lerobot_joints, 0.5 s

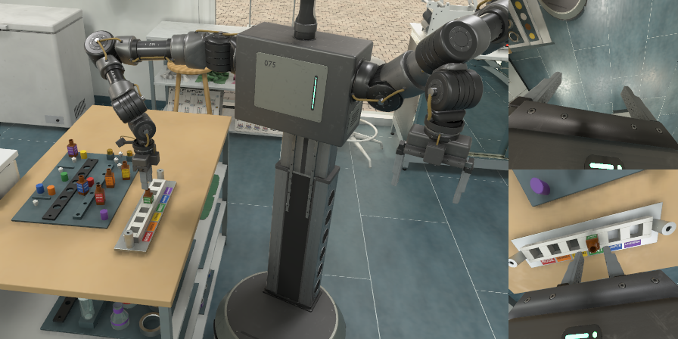R joints 85 73 -121 133 -64 -25 33, 285 -416 115, 0 0 -100, -93 -37 0, 37. L joints -20 137 25 110 -70 39 136, 435 437 477, 0 0 -100, 0 100 0, 110. Torso joints 844. Base. Camera 1307 474 990, -77 -37 -52, -46 89 4
{"right_j1.pos": 85.0, "right_j2.pos": 72.6, "right_j3.pos": -120.8, "right_j4.pos": 133.3, "right_j5.pos": -63.6, "right_j6.pos": -24.5, "right_j7.pos": 33.4, "right_grip.pos": 34, "left_j1.pos": -20.2, "left_j2.pos": 137.1, "left_j3.pos": 25.3, "left_j4.pos": 109.7, "left_j5.pos": -69.6, "left_j6.pos": 39.4, "left_j7.pos": 136.2, "left_grip.pos": 100, "t1.pos": 843.7, "forward.pos": 0.0, "left.pos": 0.0, "turn_left.pos": 0.0}

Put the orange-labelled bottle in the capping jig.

{"right_j1.pos": 84.5, "right_j2.pos": 72.4, "right_j3.pos": -120.9, "right_j4.pos": 132.9, "right_j5.pos": -63.2, "right_j6.pos": -24.9, "right_j7.pos": 33.2, "right_grip.pos": 34, "left_j1.pos": -20.4, "left_j2.pos": 136.8, "left_j3.pos": 25.3, "left_j4.pos": 110.0, "left_j5.pos": -69.4, "left_j6.pos": 38.9, "left_j7.pos": 136.5, "left_grip.pos": 100, "t1.pos": 851.0, "forward.pos": 0.0, "left.pos": 0.0, "turn_left.pos": 0.0}
